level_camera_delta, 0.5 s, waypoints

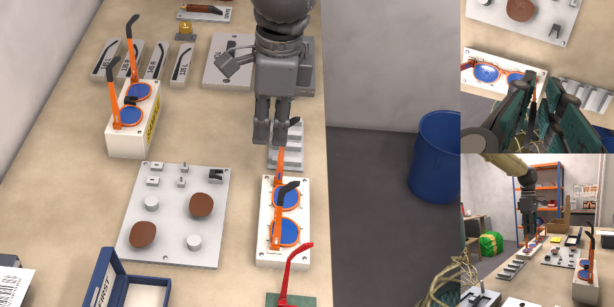R 72 541 627, 0 100 0, 10 0 99, 16. Camera 684, 1 69 73, 100 -2 0

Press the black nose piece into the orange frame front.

R463498504500500501503
